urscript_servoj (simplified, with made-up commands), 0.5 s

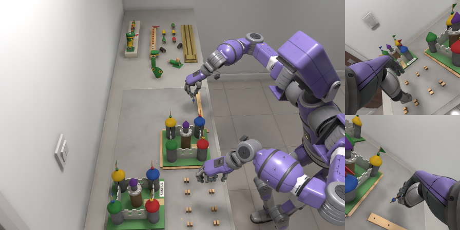R joints 133 88 -97 123 -114 72 -128, 468 -374 1004, 0 0 -100, 97 -24 0, 0, tips 15 40 124, 23 52 126, 6 54 125, -10 41 61. L joints 134 53 -99 114 73 -64 50, 540 143 1019, 0 0 -100, -96 29 0, 63, tips 15 -8 124, 23 -86 125, 6 -86 125, -10 -40 66. Torso joints 398. Base. Camera 820 735 1976, -15 -70 -69, -97 23 -2
right: servoj([2.3213, 1.5378, -1.6874, 2.1456, -1.9947, 1.2539, -2.2345])
right: rq_move(255)
right: set_thumb([0.015, 0.040, 0.124])
right: set_index([0.023, 0.052, 0.126])
right: set_middle([0.006, 0.054, 0.125])
right: set_ring([-0.010, 0.041, 0.061])
left: servoj([2.3420, 0.9239, -1.7225, 1.9889, 1.2659, -1.1119, 0.8718])
left: rq_move(86)
left: set_thumb([0.015, -0.008, 0.124])
left: set_index([0.023, -0.086, 0.125])
left: set_middle([0.006, -0.086, 0.125])
left: set_ring([-0.010, -0.040, 0.066])
set_torso([0.398])
set_base([0.000, 0.000, 0.0000])

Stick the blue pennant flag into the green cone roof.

right: servoj([2.4103, 1.1220, -1.6991, 2.0041, -1.9729, 1.3923, -1.9730])
right: set_thumb([0.016, 0.044, 0.123])
right: set_index([0.023, 0.050, 0.125])
right: set_middle([0.006, 0.052, 0.125])
right: set_ring([-0.010, 0.041, 0.060])
left: servoj([2.3407, 0.9245, -1.7230, 1.9885, 1.2658, -1.1101, 0.8713])
left: rq_move(85)
left: set_middle([0.006, -0.085, 0.125])
set_base([0.000, 0.000, -0.0001])
